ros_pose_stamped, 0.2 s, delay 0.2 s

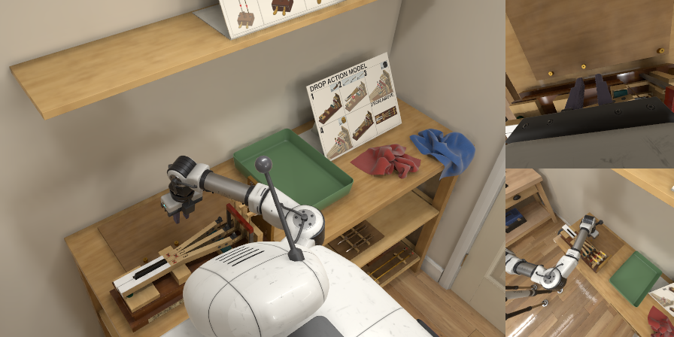R 781 -187 993, 20 1 -98, 2 -100 0, 22. Base. Camera -117 219 2093, 59 -44 -68, -59 -81 1
pose: {position: {x: 0.7808, y: -0.1872, z: 0.9927}, orientation: {x: -0.995, y: -0.009, z: -0.100, w: 0.003}}
gripper: {position: 0.0220}
base: {forward: 0.0000, left: 0.0000, turn_left: 0.000}

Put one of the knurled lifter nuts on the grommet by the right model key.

pose: {position: {x: 0.7950, y: -0.1680, z: 0.9397}, orientation: {x: -0.994, y: -0.106, z: -0.010, w: 0.005}}
